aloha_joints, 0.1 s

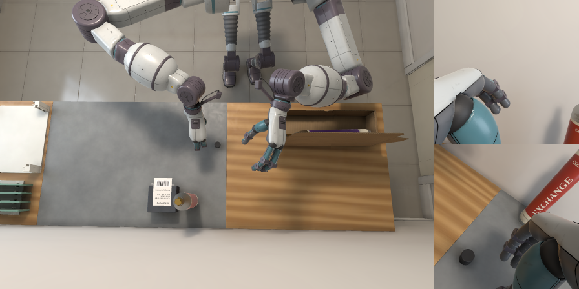R joints -27 110 65 126 63 -69 68, 686 -310 86, -1 -1 -100, 99 -10 -1, 42, tips 21 27 153, 34 90 155, 9 89 154. L joints 109 19 -50 110 27 -82 89, 822 -130 330, 41 -61 -67, -91 -25 -33, 85, tips 21 -5 153, 34 -111 154, 9 -111 154. Torso joints 270. Base. Camera 958 -240 1234, -19 0 -98, 10 99 -2
[1.908, 0.326, -0.867, 1.917, 0.472, -1.425, 1.562, 0.72, 0.021, -0.005, 0.153, 0.034, -0.111, 0.154, 0.009, -0.111, 0.154, -0.479, 1.922, 1.130, 2.199, 1.093, -1.197, 1.183, 0.35, 0.021, 0.027, 0.153, 0.034, 0.090, 0.155, 0.009, 0.089, 0.154, 0.270, 0.000, 0.000, 0.000]

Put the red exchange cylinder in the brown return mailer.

[1.917, 0.229, -0.873, 1.791, 0.464, -1.383, 1.586, 0.72, 0.021, -0.005, 0.153, 0.034, -0.111, 0.154, 0.009, -0.111, 0.154, -0.520, 2.023, 1.119, 2.168, 1.048, -1.175, 1.294, 0.35, 0.022, 0.026, 0.153, 0.034, 0.090, 0.155, 0.009, 0.089, 0.154, 0.269, 0.000, 0.000, 0.000]
